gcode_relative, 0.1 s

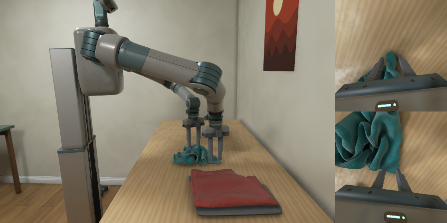R 588 -95 830, 0 0 -100, 100 10 0, 36. L 522 126 828, 0 0 -100, 93 36 0, 54. Base. Camera 264 -1111 1276, 8 98 -18, 99 -9 -4

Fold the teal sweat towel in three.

T1 G91 G1 X0.2 Y0.4 Z-0.6
